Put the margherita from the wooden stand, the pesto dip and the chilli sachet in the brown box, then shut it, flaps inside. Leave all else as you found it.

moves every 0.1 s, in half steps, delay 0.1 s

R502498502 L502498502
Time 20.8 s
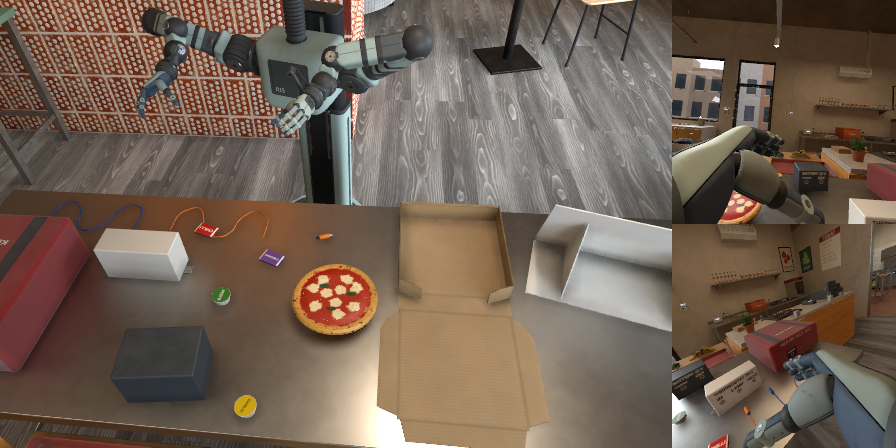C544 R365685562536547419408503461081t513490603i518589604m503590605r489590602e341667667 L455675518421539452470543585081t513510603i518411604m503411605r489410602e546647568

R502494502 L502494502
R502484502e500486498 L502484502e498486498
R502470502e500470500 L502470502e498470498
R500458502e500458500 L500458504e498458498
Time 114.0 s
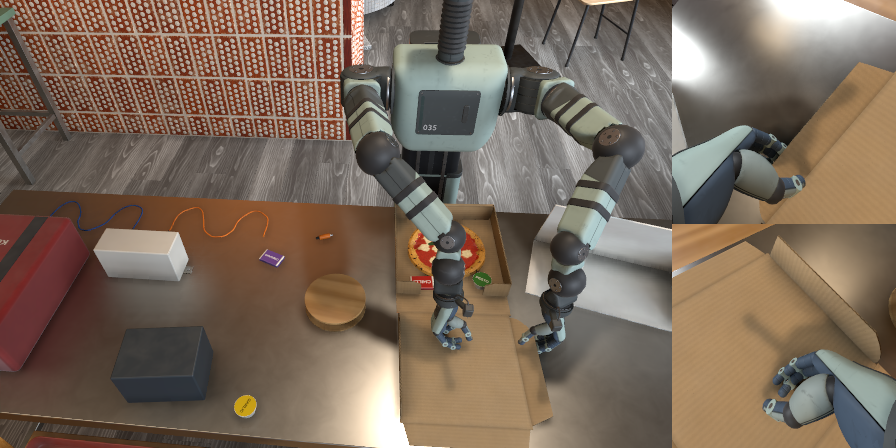C544 R561747404567571480426567491015t513523604i520554605m505547602r492534556e514654459 L598747400436577498423437511022t513477604i517441605m503443606r489443603e632649452

R502516506i500503501m500522506 L490486495m500503498r501503498
Rm500523505 L482480493i500510498m500504498r501504498
Rm500523505 L476476495498502500500
R502518508m500524505 L470476498i500511498m500505498
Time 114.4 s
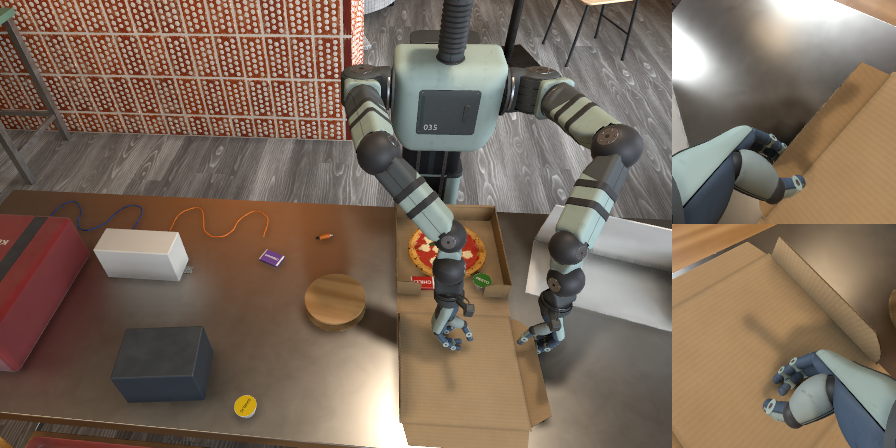C544 R561747404567571479426567491018t513523604i520557606m505551604r492534556e514654459 L596745400437577498423437511022t513477604i518442606m503442606r490442602e630648451

Rm499524505 L466478500r500505499
Rm499524504 L462482500i499512497m500506498
R500522508i500499499m499524504 L458488500500502502500
R500522508i500498499m499524503 L456494502500502504500i499511497m501506498
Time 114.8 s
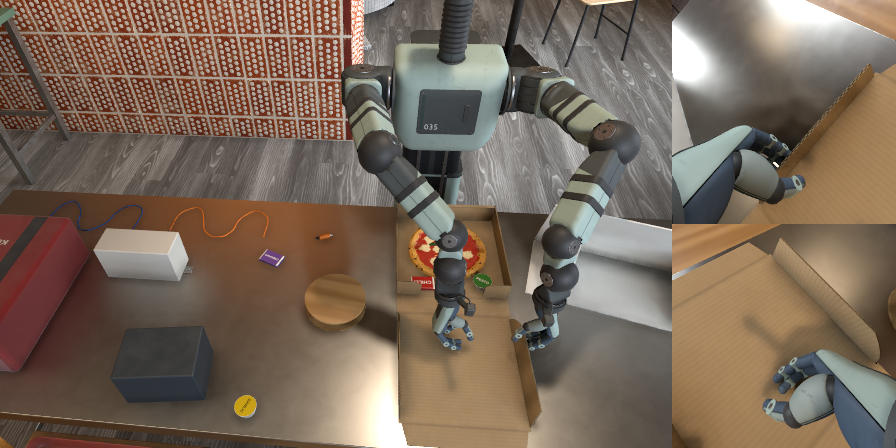C544 R561746404567572479426566490019t513523604i520557606m505553605r492534556e514654459 L592742400437578498423438511021t513477604i518443605m503443605r490445602e628647451

Rm499525503 L456498502
L456502502m501508498
Rm499526503 L456508502r500498501
L460516504r500497501
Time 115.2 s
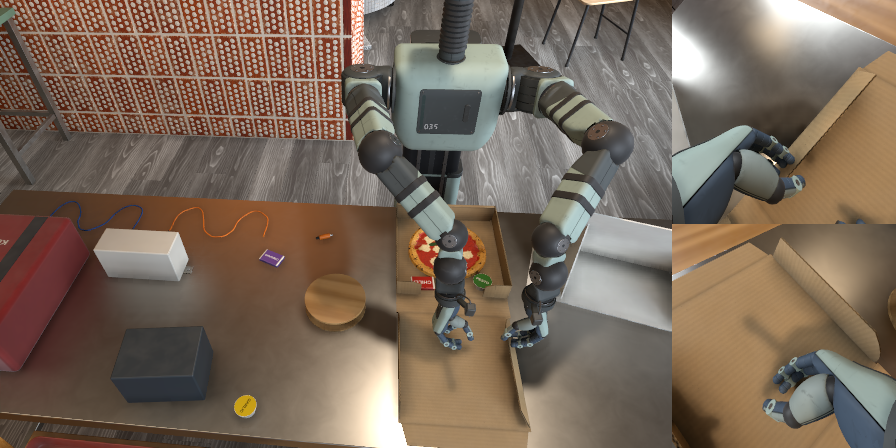C544 R562746404567572479426566490019t513523604i520556605m505553605r492534556e514654459 L586741400436577498423437512017t513477604i517451603m504443605r490447601e625647451

L466522504i501495502m500506499
Rm499527503 L476526503i501492502
Rm499527504 L484528503i501492502m500497501
L490526503i500495501m500495502
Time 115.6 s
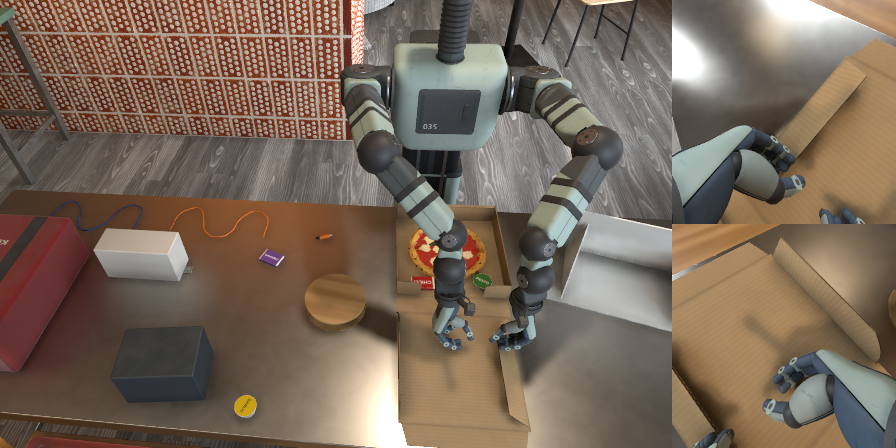C544 R562746404567571479426567490019t513523604i520556605m505553605r492534556e515654459 L581744400436577498424436513015t513477604i518448604m504450603r490445601e621649450

Rm499528503 L494520502i500496501m500495502r500498501
Rm499528503 Li500496501m500495502
L498512502
Rm499528503 Li500496501m499494502r499498501
hold
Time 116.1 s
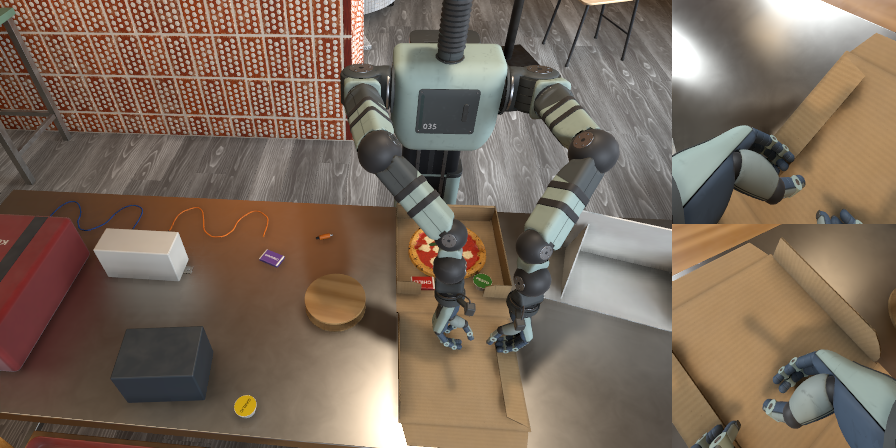C544 R562746404567571479426567490019t513523604i520556605m505554605r492534556e515654459 L580746400436577498424436512017t513477604i517446605m503448604r489445602e620651449

Lm499493502r499497501
Li500496501m500493502
R498502498500500500500 Lm500492502
Rm499529502 Li500495501m500492502r500497501
Lm500491502
Rm500522501 Li501495501
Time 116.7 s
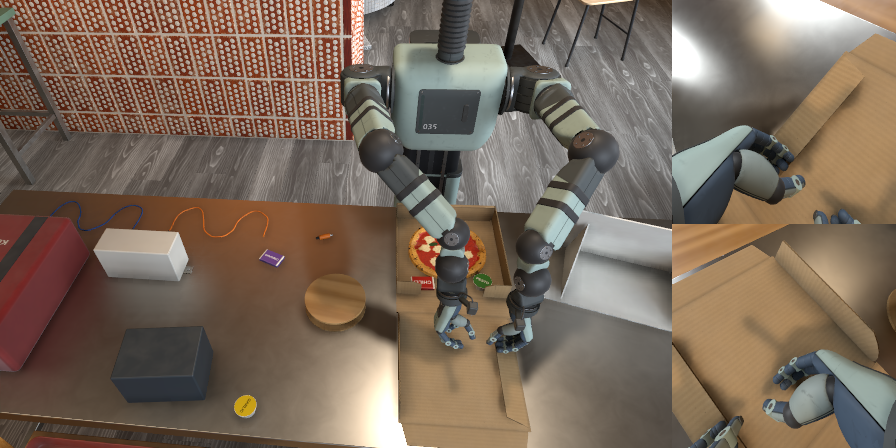C544 R562745404567572479426566490022t513523604i520556605m504560607r492534556e515653459 L580746400436576498424436512018t513477604i517446605m503447605r489444602e620651449

Rm500520501 Lm500490502
Rm500519501
R498500498m501518501 Li501495501m500490502
Rm501517502 Lr500498501
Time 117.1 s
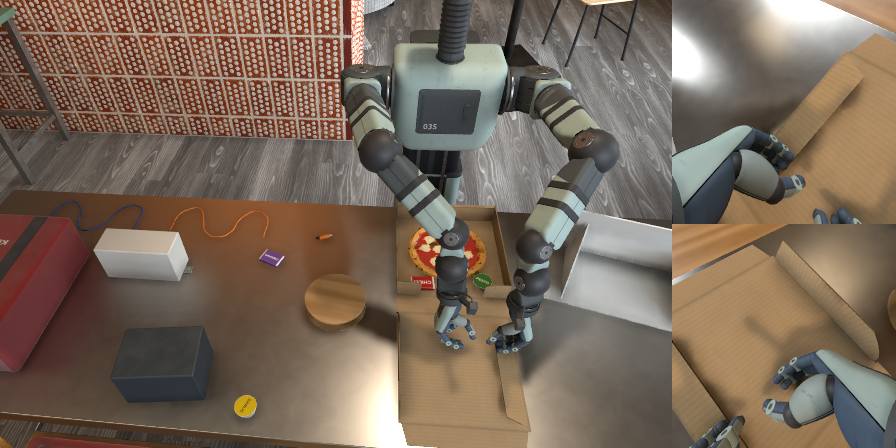C544 R563745404567571479426567490023t513523604i520556605m504561606r492534556e515653459 L580746400436576498424436512019t513477604i518445605m503446605r489444602e620651449

Rm501513502 Lm500490503
R494506500m502509502 Lm500489503
Rm502508502
R500500498m502506501
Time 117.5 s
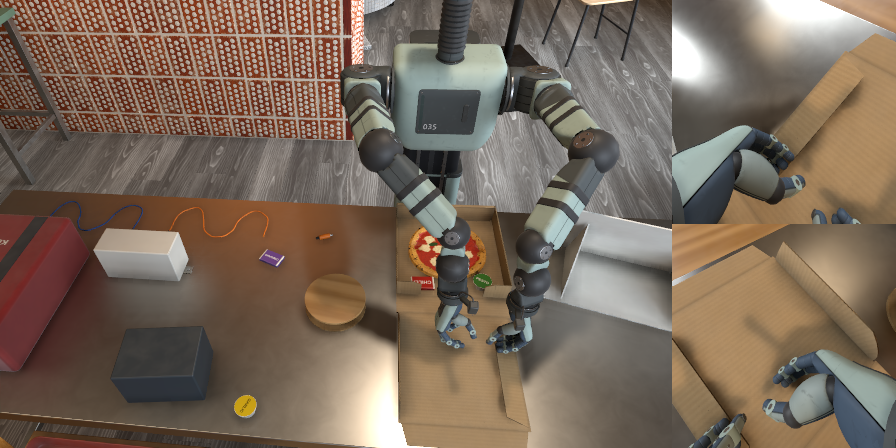C544 R563744404567571479426567490024t513523604i520556605m505564607r492534556e515653459 L580746400436577498424436512019t513477604i518445605m503446605r489444602e620651449

R500500498m501505501
Rm501503501 Li500495501m500489503
Rm500500501 Lr501498500
Rt500497500i500503500m500501500 Lm499488503
Rm500500499 L502512504
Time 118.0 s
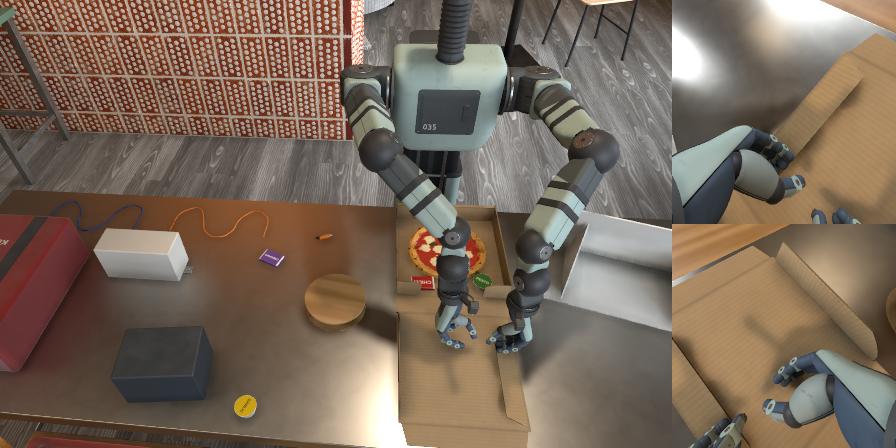C544 R563744404567571479426567490024t513523604i520556605m506564608r492534556e515653459 L580746400436577498424436512019t513477604i518445605m503446605r490443602e620651449

Rm500500499 L506508504
Rm500499499 L514500503m500488503r500499500
Rm500498499 L524490503m500488503r499500500
R492508504500500500500m500498499 L528480503500498496500i500499500r499502500
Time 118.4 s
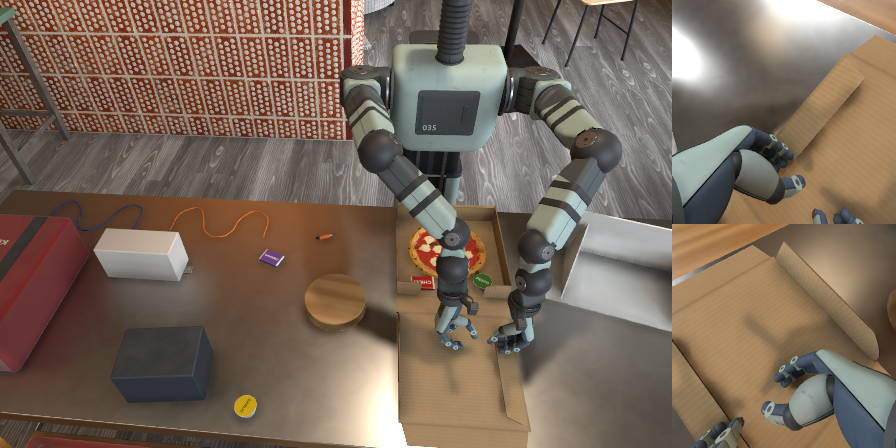C544 R563745403567571479426567490028t513520604i520559605m506562606r492534556e515653459 L581744399435576498424436512024t513477604i518440606m503440606r490442602e622649450

R484518509502500500500m500498499 L530476504498498492500i500503499m500493502
R470502502502502504500m499499500 L530468506495498490500i500504499m500496501
R460474492501504510500 L526458507491500490500m500500501
R447442479497506516500 L507450514488500495500m500506499
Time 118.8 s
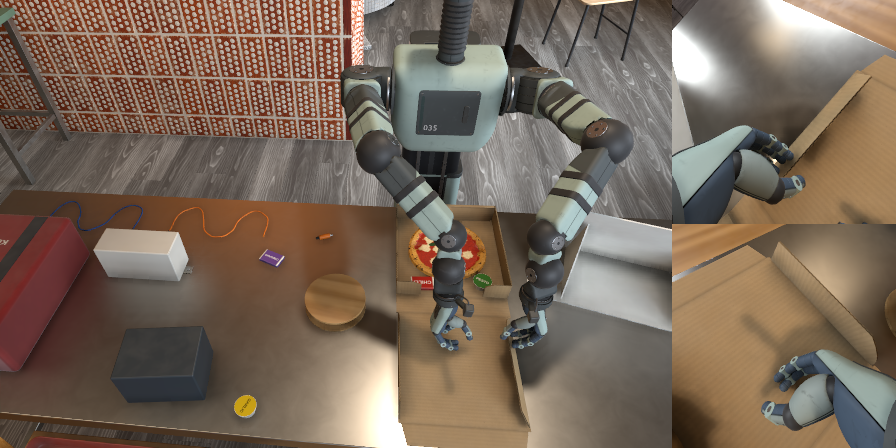C544 R559745403565573479425565491025t513520604i520559605m506558605r492534556e514653459 L587739400439579496421440513026t513477604i518443605m503435608r489444602e624645451

R441426473497506520500 L483452527482500499500m500509498
R428436470497506526500m500499500 L452462545478500501500
R420456466498508530500 L425476556476502503500m500505498
R408480463500510532500 L407484563474502503500
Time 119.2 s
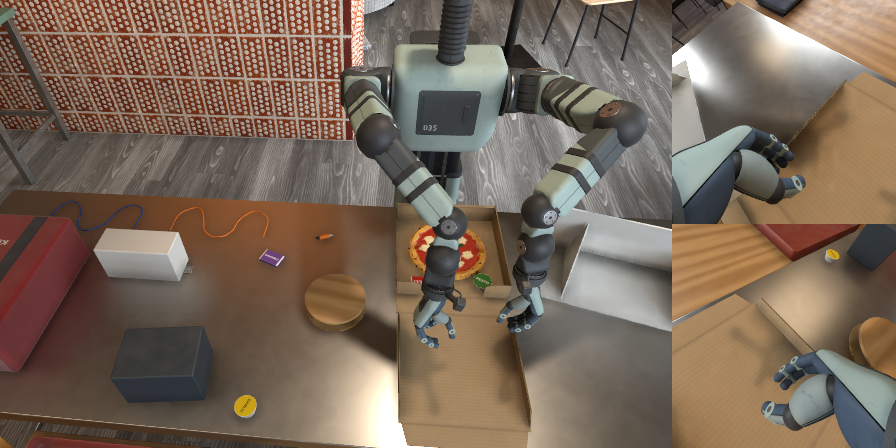C544 R545733397551582475415552494026t513520604i520559605m505559605r492534556e514644460 L582730405440578485421443521021t513477604i518444605m503443606r489444602e628637453

R402500461500510534500 L403488565474500503500
R402510463500510534500 L403488565474500503500
R408508465498510532500 L409488561476502503500
R427504474497508526500 L427490550480502503500
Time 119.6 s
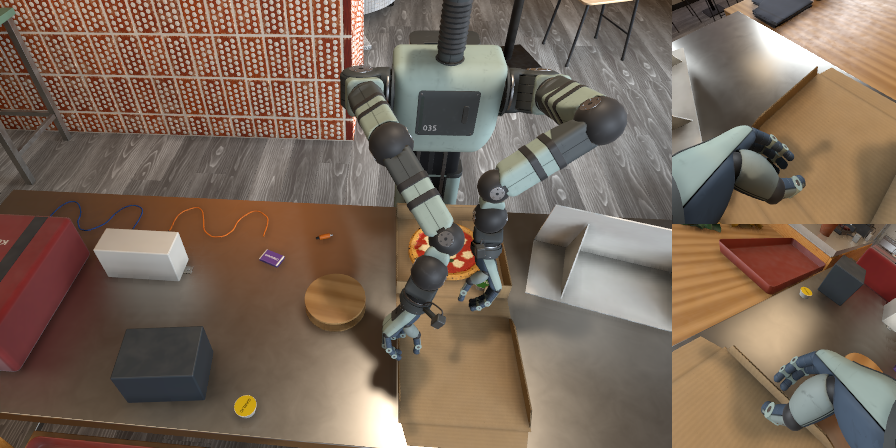C544 R522733387526592472404527501026t513520604i520559605m505558605r492534556e522652460 L560727419437572470423446534020t513477604i518444605m503444605r489444602e614633453

R449502485499506520500 L448494537486500503500
R474500493 L473496523492500500500
R492500500 L491498511
R498500504498500502500
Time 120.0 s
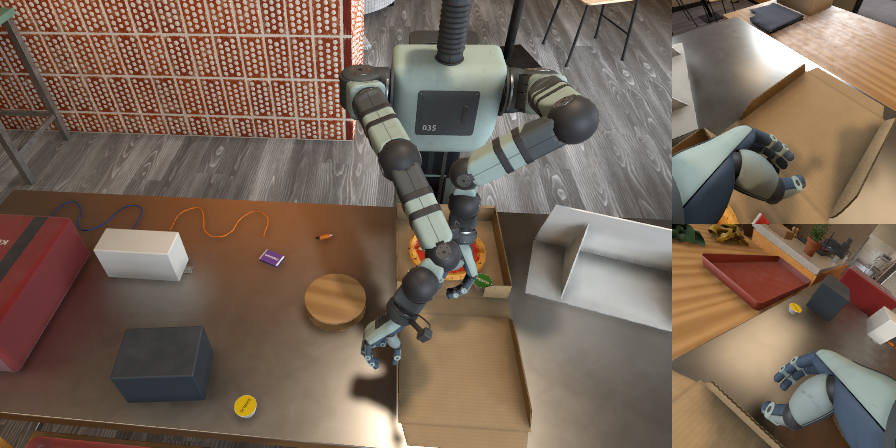C544 R515733384517594472402519504026t513520604i520559605m505558605r492534556e526660461 L553726424437569466423448537020t513477604i518444605m503444605r489444602e606633454

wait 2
R498498506
hold
R498496508
hold
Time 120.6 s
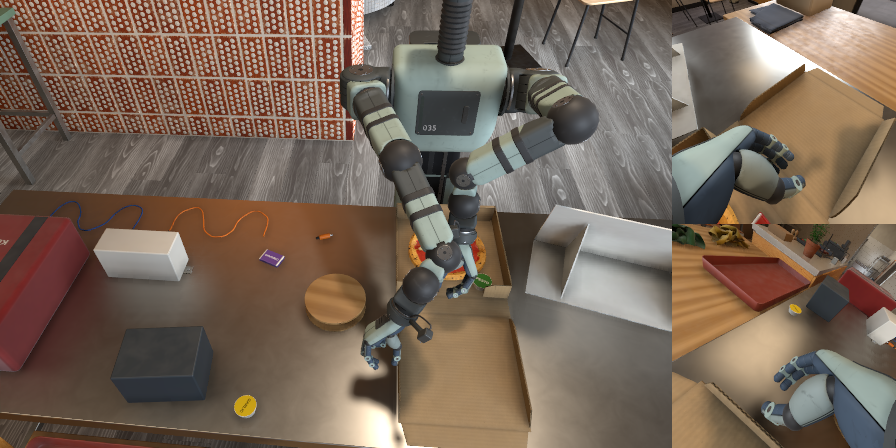C544 R515734384516594471402518504026t513520604i520559605m505558605r492534556e526660461 L553726424437569466423448537020t513477604i518444605m503444605r489444602e605633454

hold
hold
R498498506 B498501500
B488504501
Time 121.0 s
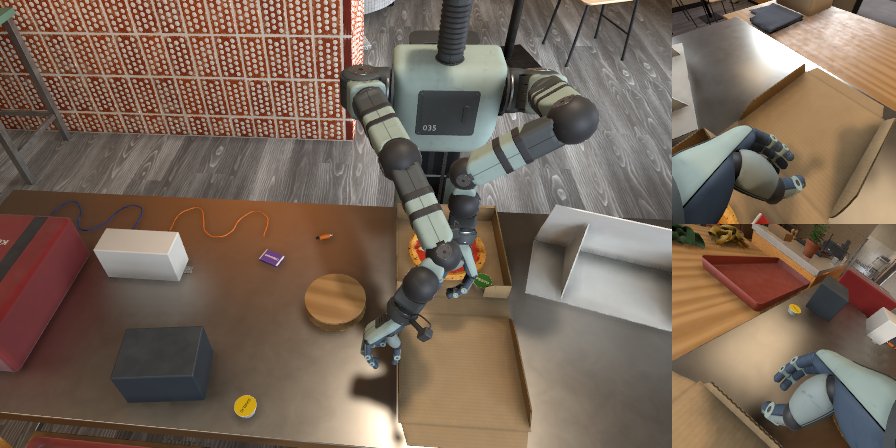C544 R515734384516594471402518504026t513520604i520559605m505558605r492534556e526659461 L553726424437569466423448537020t513477604i518444605m503444605r489444602e605633454

B474509502
B462513503
L505492514498500502500 B458515503
B463513503
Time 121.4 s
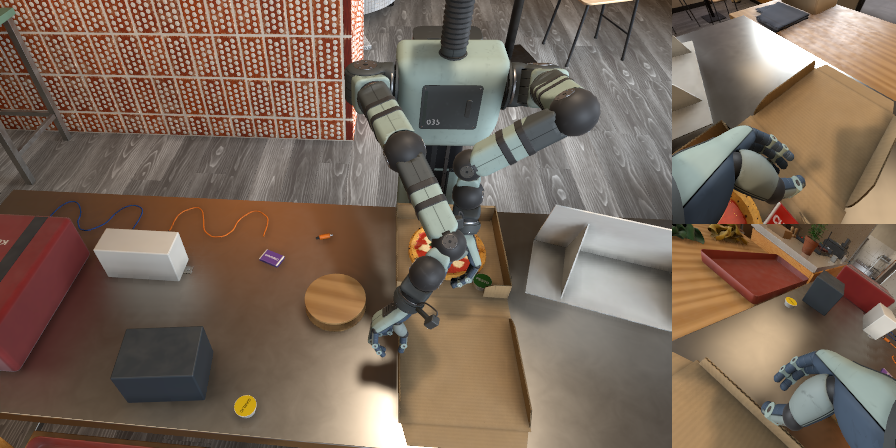C544 R521734394517594471402518503026t513520604i520559605m505558605r492534556e530658469 L558726435437569465423448537020t513477604i518444605m503444605r489444602e610633463

B477508502
hold
hold
hold
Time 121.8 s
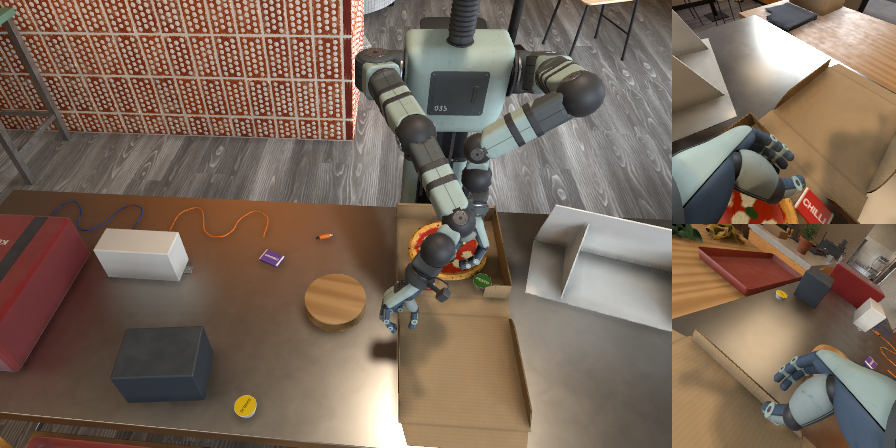C544 R526733404516594471402518503026t513520604i520559605m505558605r492534556e535660479 L563725444437569465423448537020t513477604i518444605m503444605r489444602e615634473

hold
hold
L505492514
hold
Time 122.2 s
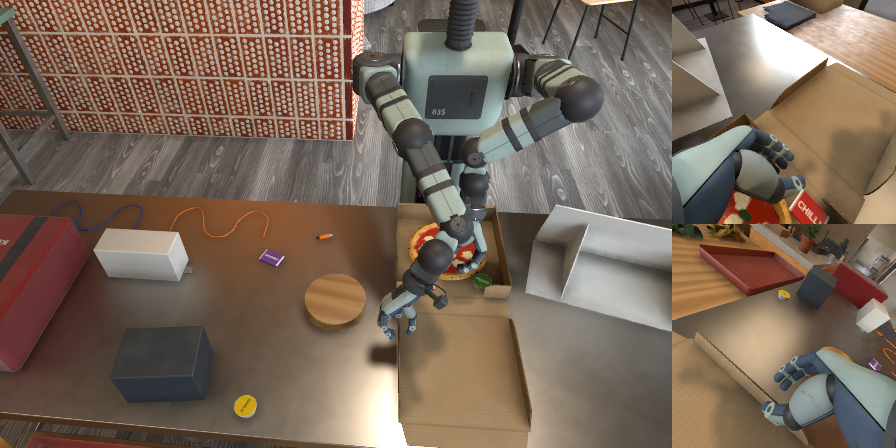C544 R525733402517594471402518502026t513520604i520559605m505558605r492534556e535659479 L562726443437569465423448537020t513477604i518444605m503444605r489444602e615633473

hold
hold
hold
R498504506 L500504504498500500500
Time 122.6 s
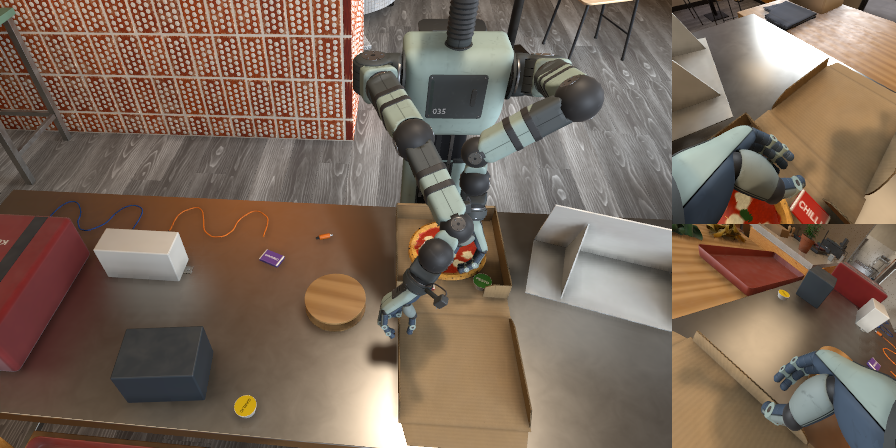C544 R525734402517594472402518503026t513520604i520559605m505558605r492534556e535659479 L562726442437569465423448536020t513477604i518444605m503444605r489444602e615633473

R498512506 L502512504
R498526504 L502528502496502502500
R500536500500502500500 L502538498494502504500
R502538502 L502542496492502504500
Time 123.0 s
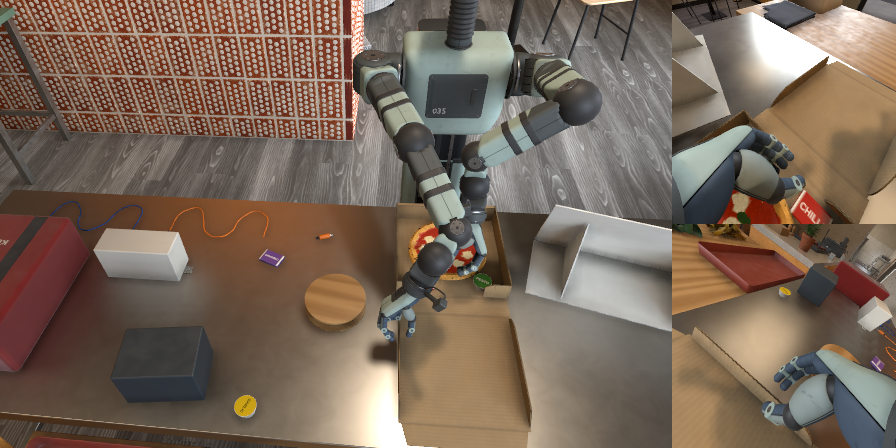C544 R525738402517594471402518503026t513520604i520559605m505558605r492534556e536663479 L563730442436568464424448538020t513477604i518444605m503444605r489444602e615636472

R502534504 L502540498494502502500
R500524506 L502530502496502502500
R500516508 L500520502496502502500
R498506506 L500510502
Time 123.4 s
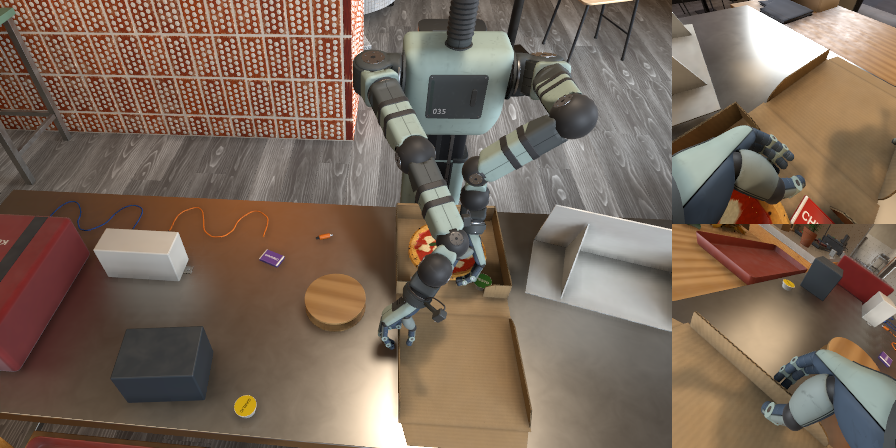C544 R525745402516594471402518504026t513520604i520559605m505558605r492534556e537673481 L563738441434565462426448541020t513477604i518444605m503444605r489444602e614643470

hold
hold
hold
Rt500502500i500497500m500496500 L500502504
Rt500504500i500496500m500495500 L498506504
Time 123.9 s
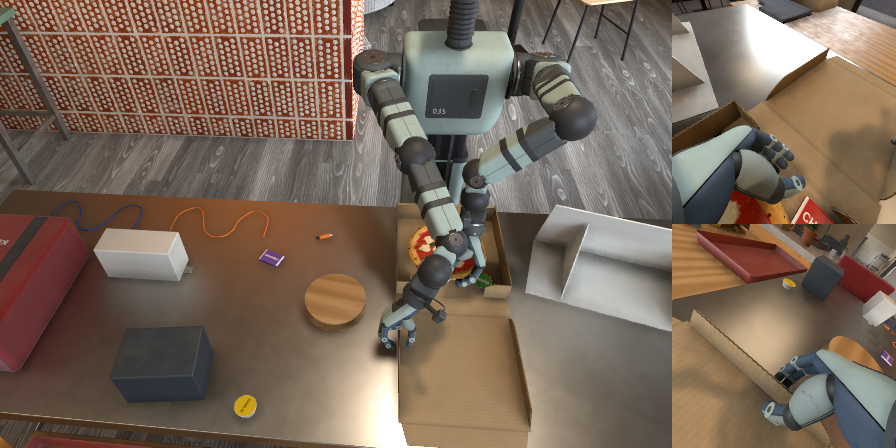C544 R525745402516594471402518504026t513520604i520559605m505558605r492534555e537673481 L563738441433564462426448542020t513477604i518444605m503444605r489444602e614643470

Ri500496500m500495500 L498514504
Rt500504500i500495500m500495500 L498518504
Rt500503500i500495500m500495500 L498522506
Rt500503500i500495500m500495500 L498522504
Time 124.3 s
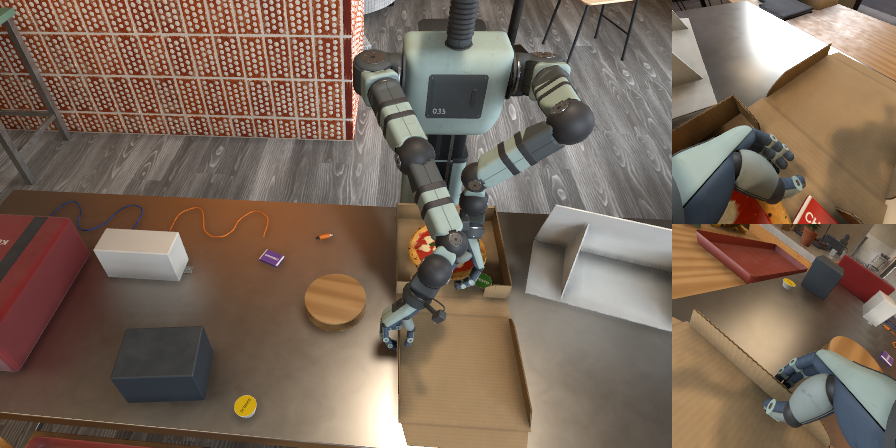C544 R525745402516594471402518504016t513525604i520553605m505552605r492534555e537673481 L563742442433564462426448542020t513477604i518444605m503444605r489444602e613646470

Rt500503500i500495500m500495500 L498520504
Rt499504500i500495500 L500514504
Rt499504500i500495500m500500499 L500510504
Rt500504500i500499500
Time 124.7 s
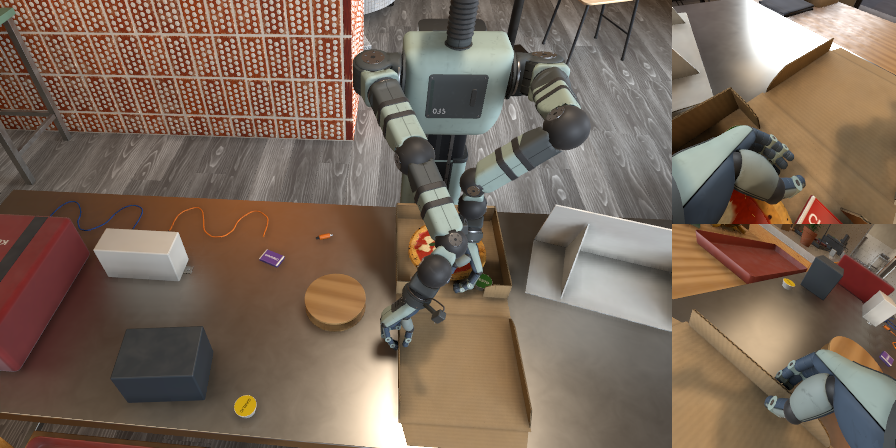C544 R525745402516594471402518504007t513529604i520548606m505548606r492534556e537673481 L563745442434564462426448542020t513477604i518444605m503444605r490447601e612649469

Rt500504500 Lr499496501
Rt500504500i499501499
Rt500504500 Lr499495501
Rt500504500 Lr499494501
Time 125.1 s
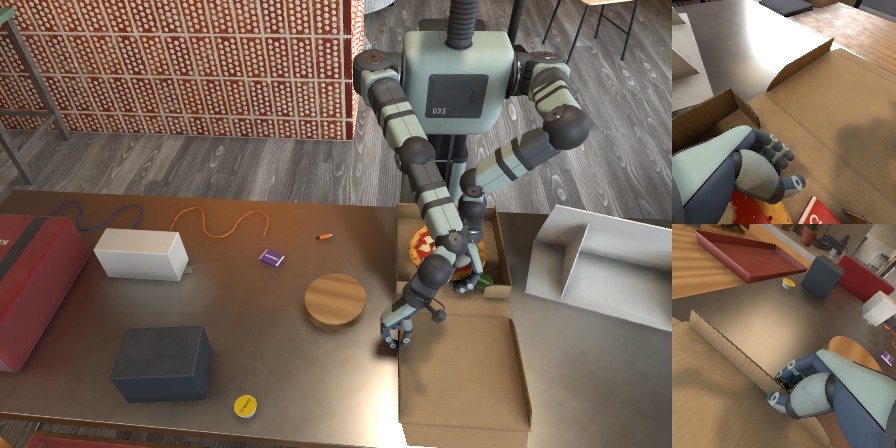C544 R525745402516594471402518504003t513533604i520549605m505549605r492534556e537673481 L563745442434565462425448542020t513477604i518444605m503444605r490447601e612649469

Rt500501500i500498500 Lr498493502
Rt501504498i500496499m500498499r500500499 Lr498493502
Rt501506497i499495499m500497499r500500497 Lr498492502
Rt501507498m500496499 Lr498492502
Rt500506498i499495499
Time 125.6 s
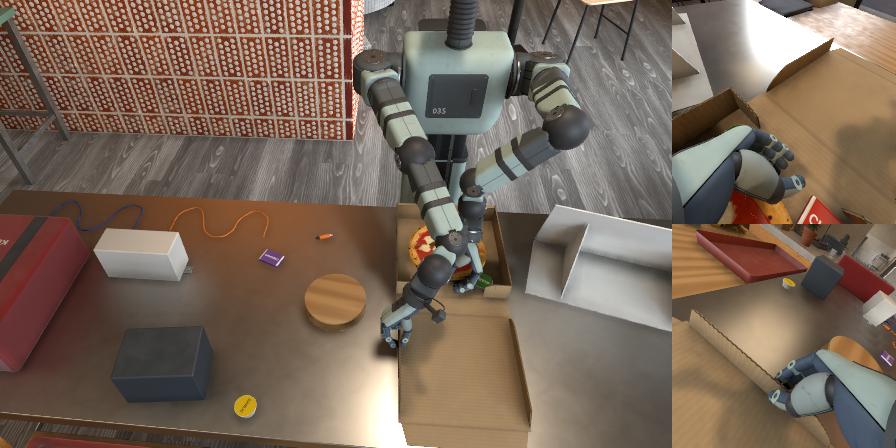C544 R525745402516594471402518504000t513535604i520548605m505548605r492534554e537673481 L563745442434565462425448542020t513477604i518444605m503444605r490447601e612649469

Rr500500498 Lr497491502
Rt500507497r500500498
Ri499495498r500500498 Lr497490502
Rr500500498
Rr500500498 Lr497490503
R500498504t501508497r500500498 Lr497489503
Rm500497498r500501498
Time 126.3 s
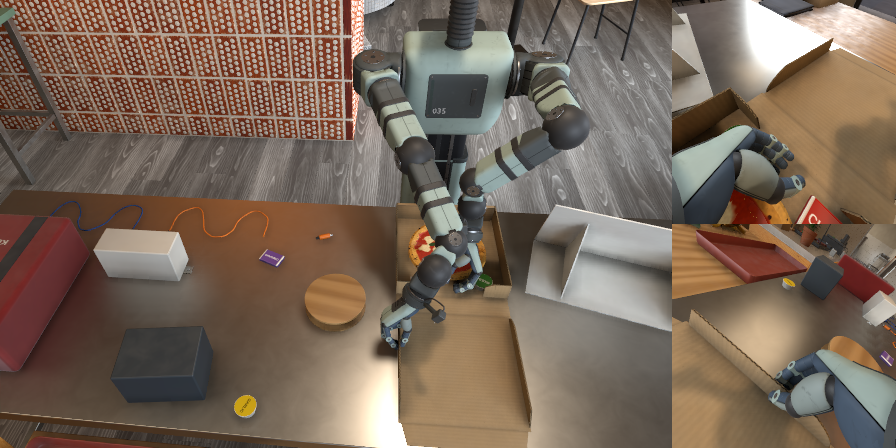C544 R525745402516594471402518504000t513535604i520547605m505548605r492534550e537673481 L562745442434565462425448542020t513477604i518444605m503444605r489446602e612649469

hold
Lr498488502
hold
Ri499494498m500496499r500501499
R498492504498500498500t501509497 Lr498487503
R496482508496500498500e493466490
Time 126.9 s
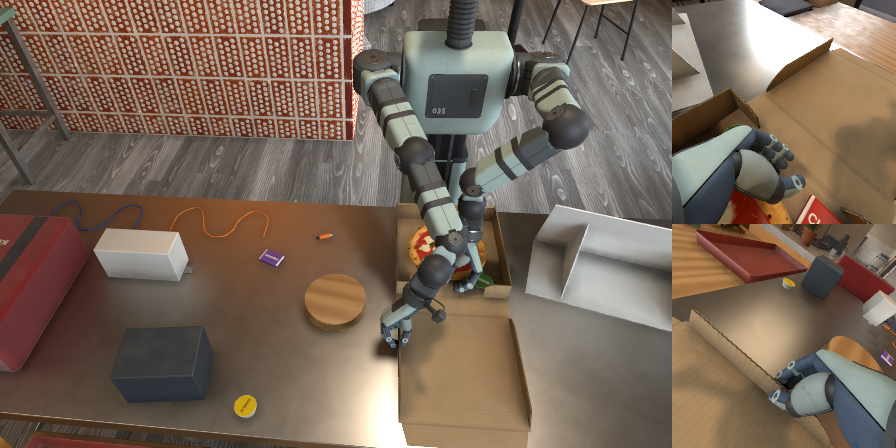C544 R525745402516594471402518504000t513535604i520547605m506548605r492535548e537674481 L562745442434565462426448542020t513477604i518444605m503444605r490445602e612649469

R497468514492500500500r500501499e481430485 Lr497487503
R499454520490500501500 L500508504
R501446526488498499500
R504440534486498499500 Lr497486502
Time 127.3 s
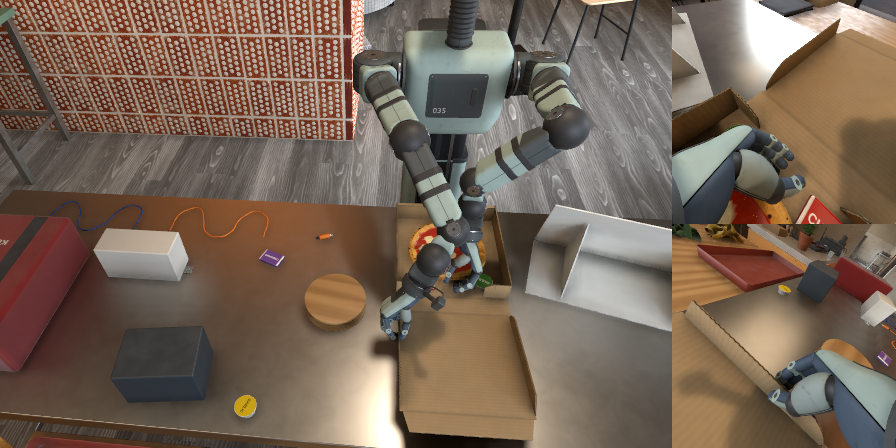C544 R525738404517592465402519502000t513535604i520547605m506548605r492536547e533661478 L562745442434564462426448542020t513477604i518444605m503444605r490445602e612648469

R504440540484498499500
R504442546484498497500
R505448550484498497500 Lr497486503
R505452554484498499500
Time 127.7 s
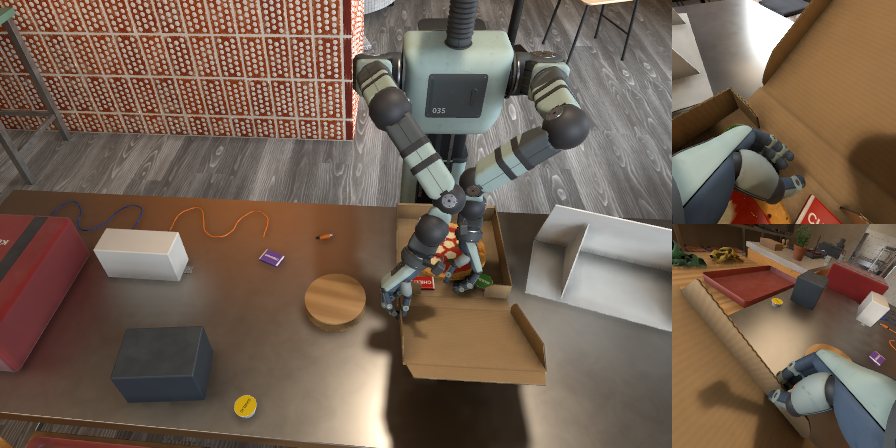C544 R526726412519587454402521498000t513535604i520547605m506548605r492536547e522640479 L562745442434565462426448542020t513477604i518444605m503444605r490445602e612648469

R507458558486498499500 Lr497486503
R507464562486498499500
R505472566484498499500 Lr497485503
R508478568484498497500
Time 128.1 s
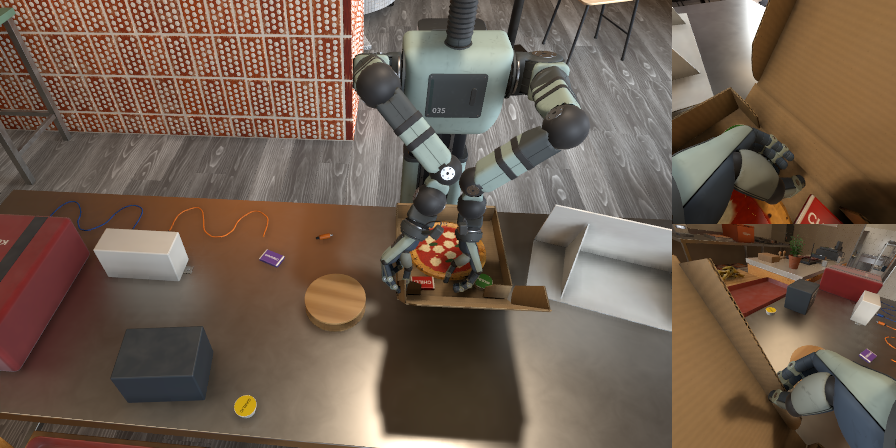C544 R527717423520581444402521495000t513535604i520547605m506548605r492536547e515628483 L562745442434565462426448542020t513477604i518444605m503444605r490445602e612648469

R508486568486498497500
R507492564488498499500
R507498556490498501500e520486509
R507504548490498501500e534488508
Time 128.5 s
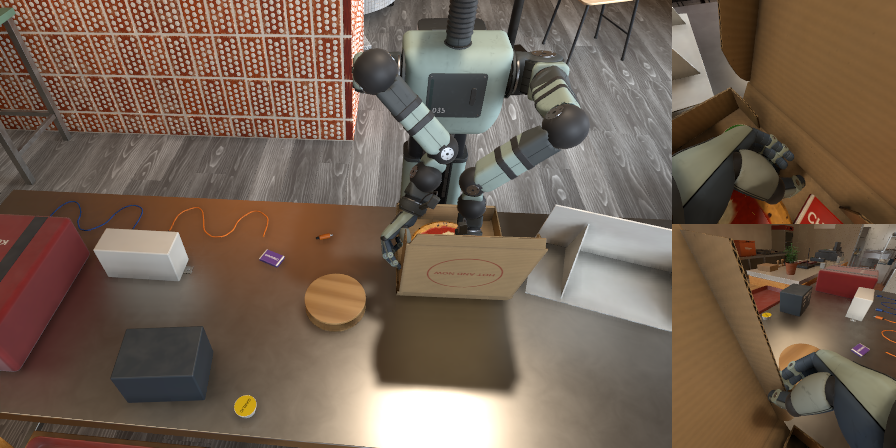C544 R528713436522573436403521491000t514535604i520547605m506548605r492536547e514622486 L562745442434565462426448542020t513477604i518444605m503444605r489444602e612648469

R506506542492498498500e541486510 Lr497485502
R506506532496498498500
R503506522498500500500
R503506512
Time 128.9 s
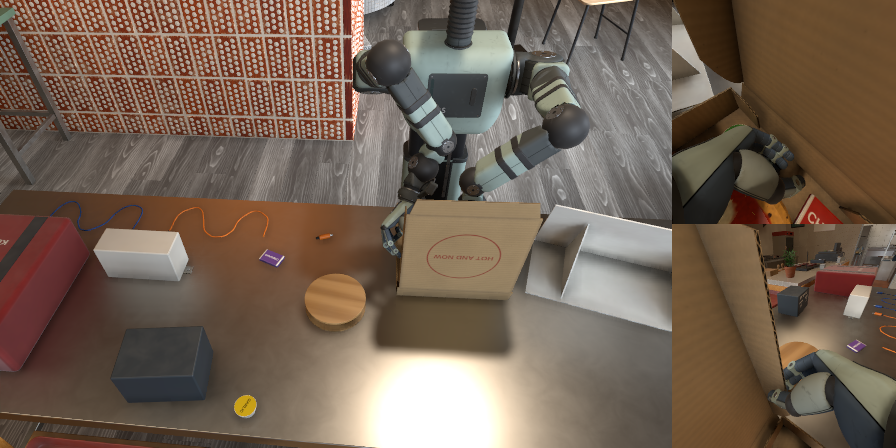C544 R528713443523569432403521488000t514535604i520547605m506548605r492536547e520619488 L562745442434564462426448542020t513477604i518444605m503444605r490444602e612649469

hold
Rt500508497m499495497
hold
L502508504
R502508502 L502502504
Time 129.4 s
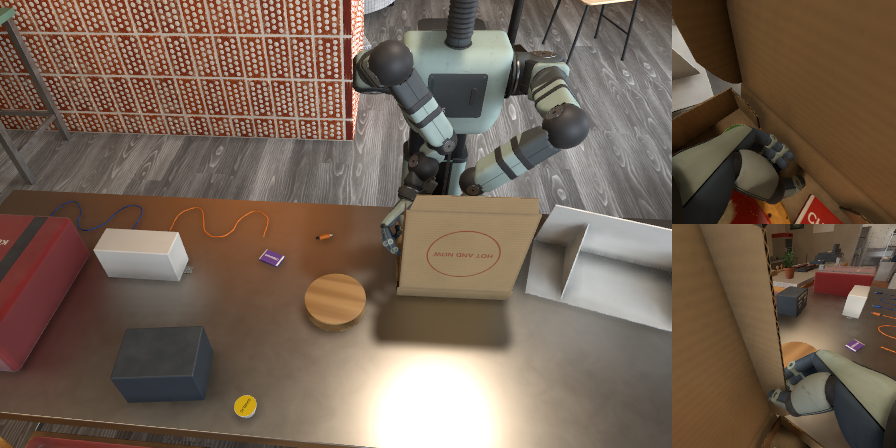C544 R528713444523569431403521489000t514535604i520547605m505548605r492536547e522619488 L562745442434565462426448542020t513477604i518444605m503444605r490444602e612649469

L506490506
R502510502 L513464509500502502500
L517434511
L517406511502502504500r501504499
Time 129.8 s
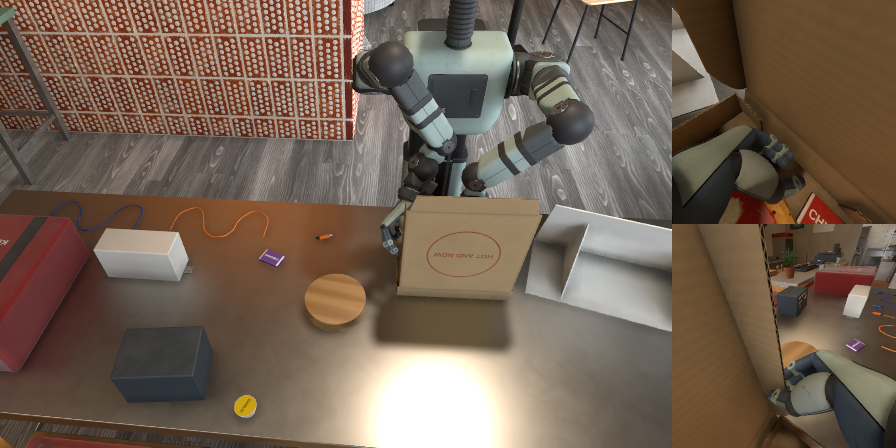C544 R528714443523569431403521489000t514535604i520547605m505547604r492536547e522619488 L564738443433564463426447542020t513477604i518444605m503444605r487430604e615642470

Rt498509497m500497499 L515394511r502512498
L513388509504502502500r503513498
L511388509
L511388509504500500500e546430538
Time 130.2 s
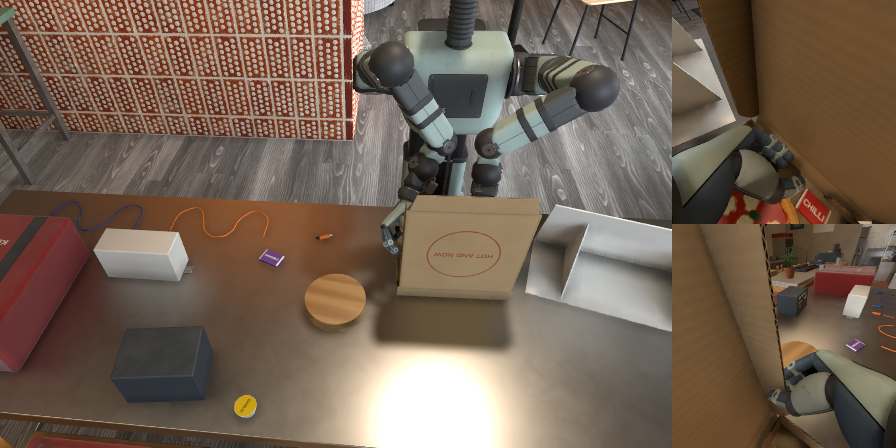C544 R528714444523569431403521489000t514535604i520547605m506547604r492536547e522619488 L567715445431564465428445542020t513477604i518444605m503444605r489443602e624625476

L510388507506500500500
L508388502506500500500
L504390498506500500500
L500390494506500500500
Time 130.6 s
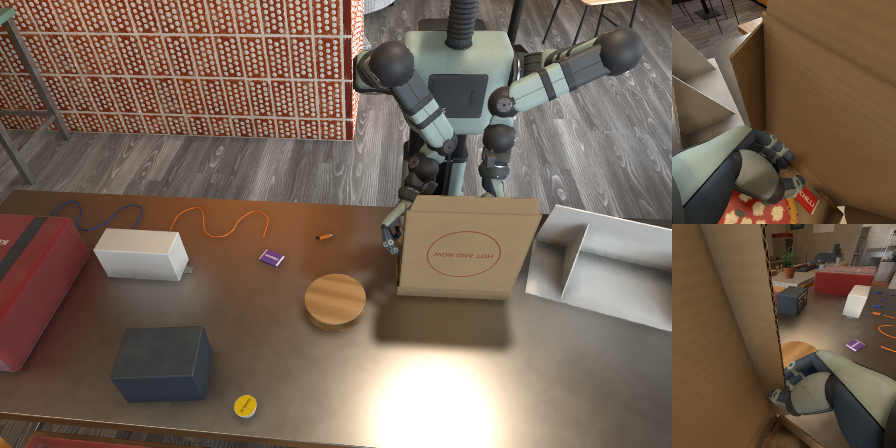C544 R529714444523569431403521489000t514535604i520547605m506547604r492536547e522619488 L568695446431565467428444540020t513477604i518444605m503444605r490444602e631615483

L495390490506500498500
L495388488506500498500
L493390488508500498500
L495390486508500498500
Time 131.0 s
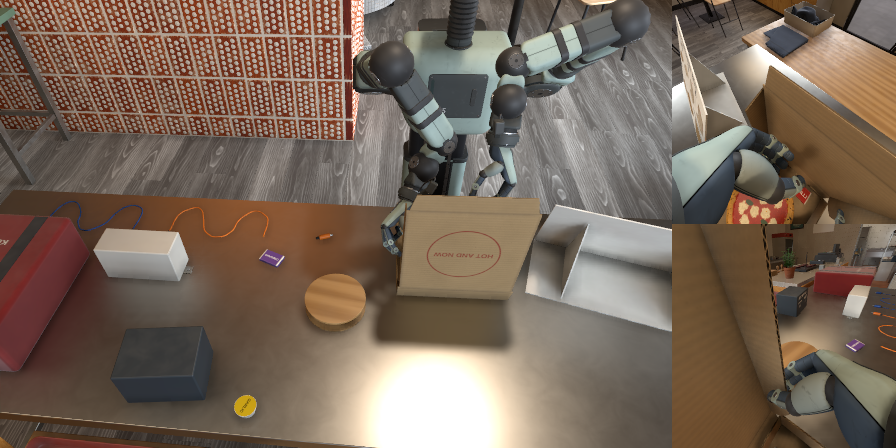C544 R529714444523569431403521489000t514535604i520547605m506547604r492536547e522619488 L567672444432567470427443537020t513477604i518444605m503444605r490444602e635605493

L495398478508500498500
L494414460506500500500
L493436438506500500500
L494464416506500500500
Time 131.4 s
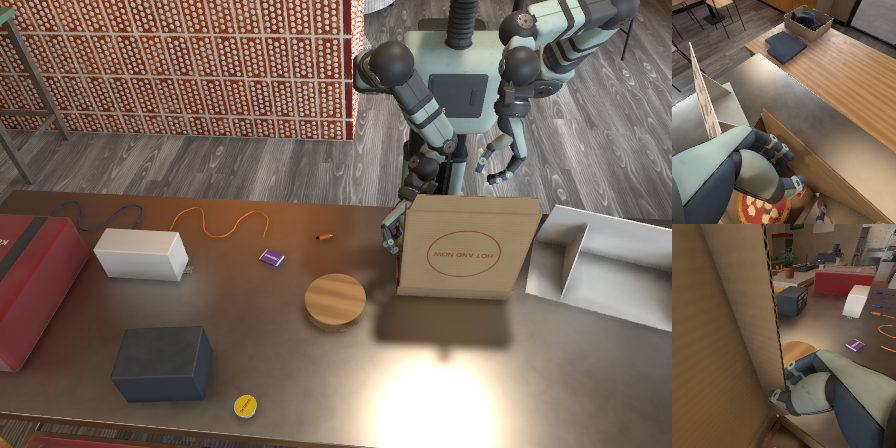C544 R529713444523569431403521489000t514535604i520547605m506547604r492536547e522620488 L566652437433569474426441534020t513477604i518444605m503444605r490444602e630598499

L491488402506500500500
L491512406504500500500
L494526424
L497540450500498500500
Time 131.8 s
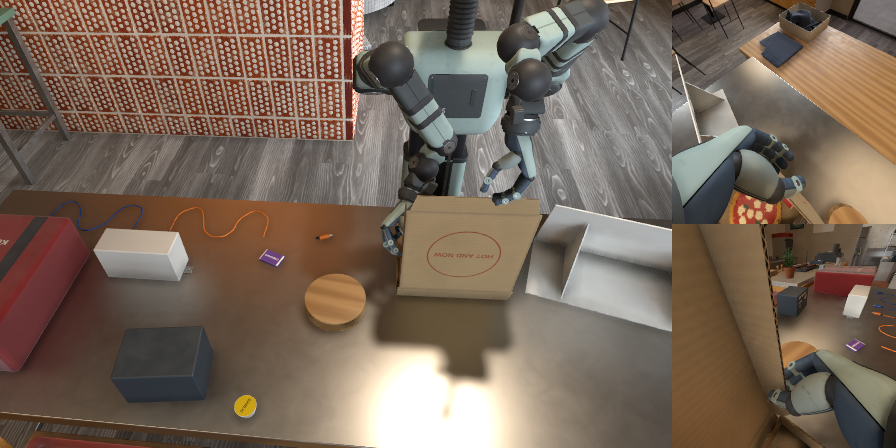C544 R528714443523569431403521489000t514535604i520547605m506547604r492536547e522619488 L564651418433571478426440531020t513477604i518444605m503444605r490444602e615602494

L501546472
L501548488
L502546496
L502534498
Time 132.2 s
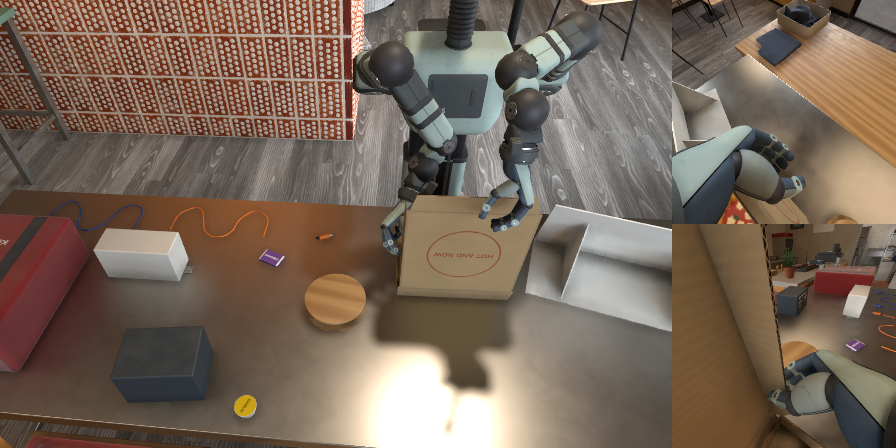C544 R528714444523569431403521489000t514535604i520547605m506547604r492536547e522619488 L564662412434571477426441531020t513477604i518444605m503444605r490444602e613609488

L500522500
Rt498508496i498494497m499498499
L502502504
hold
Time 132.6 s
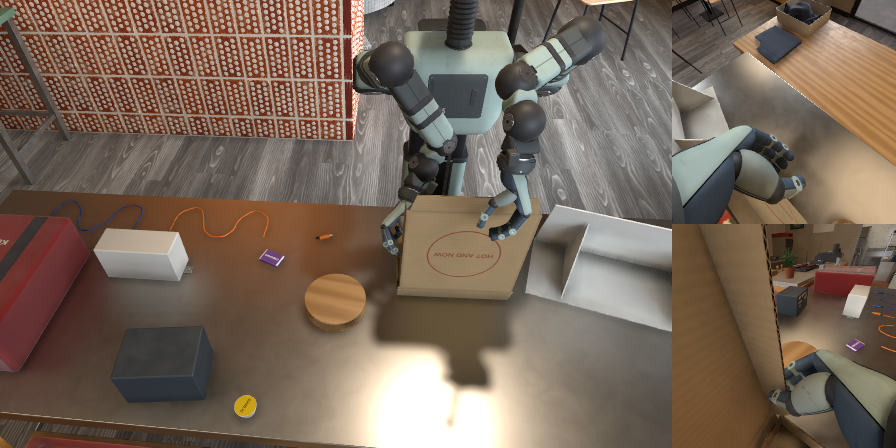C544 R528714444523569431403521489000t513535604i520547605m505547604r492536547e522619488 L564665412434571477426441531020t513477604i518444605m503444605r490444602e614610487

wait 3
L502500502
L504500502
hold
hold
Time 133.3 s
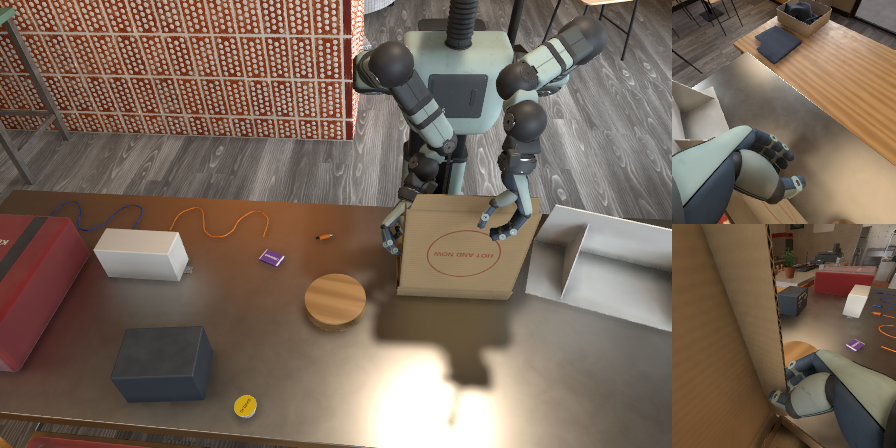C544 R528714444523569431403521489000t513535604i519547605m505547604r492536547e522619488 L564665412434571477426441531020t513477604i518444605m503444605r490444602e614610487

hold
R500498502500500500500
hold
hold
hold
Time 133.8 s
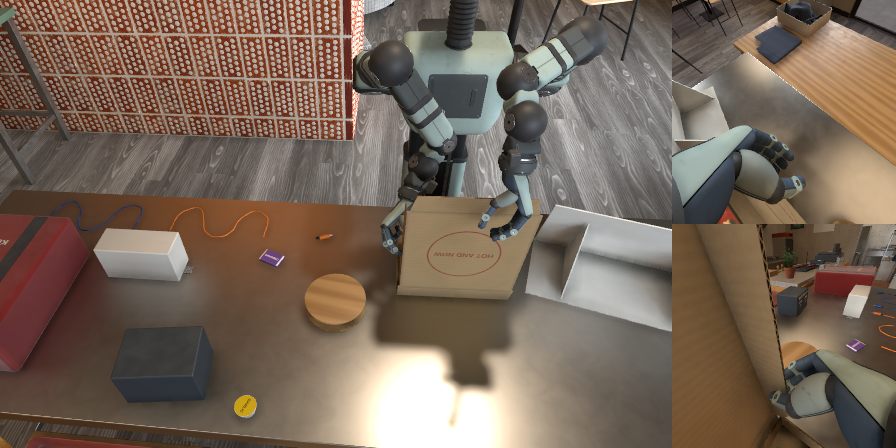C544 R528713443523569431403521488000t512535604i519547605m505547604r492536547e522619488 L564665412434571477426440531020t513477604i518444605m503444605r490444602e614610487

hold
R500498502
hold
hold
hold
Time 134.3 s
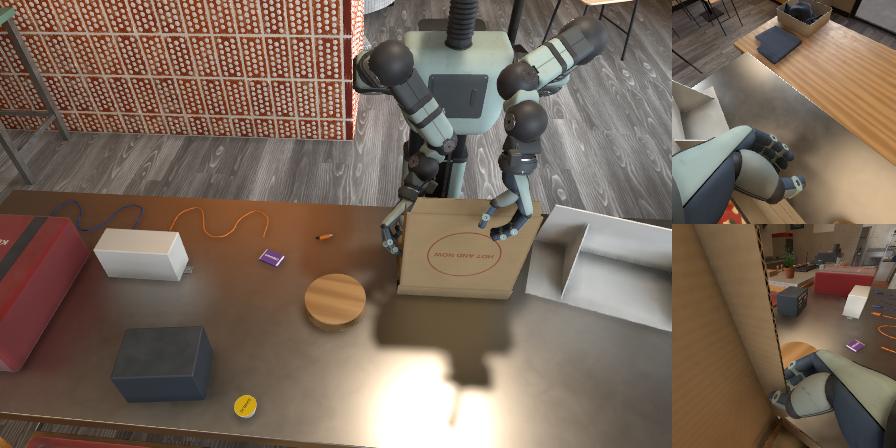C544 R528713443523569431403521489000t512535604i519547605m505547604r492536547e522619488 L564665412434571477426440531020t513477604i518444605m503444605r490444602e614610487

Rt499505498i500496499m500499500 L503496512
Rt500501500i500499500 L503496522
Rt500499500i500501500m500501500 L504494532
L502494534
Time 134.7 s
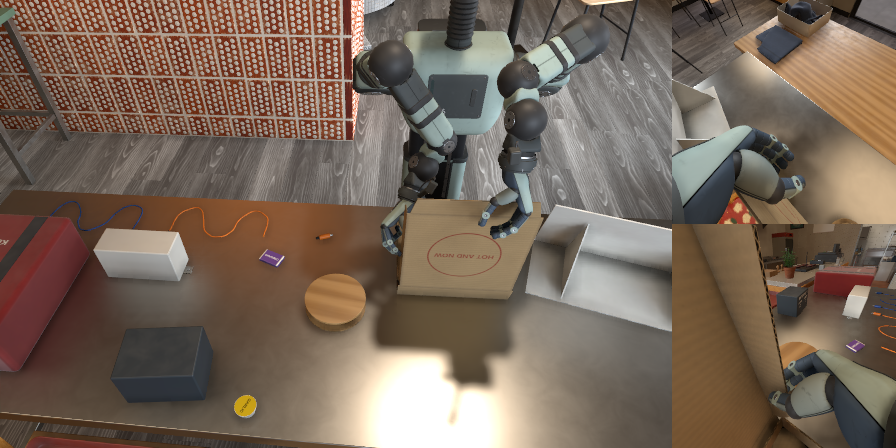C544 R528713443523569431403521489000t512534604i520547605m505547604r492536547e522619488 L565665413434571477426441531020t513477604i518444605m503444605r490444602e616609487

Rt500499500i500501500m500502500 L501496526
R500500502i500502500 L501498514
R502504502t500497500i500504500m500504500
R502508504t500492500i500507500m500506500r500499503 Lr499500500
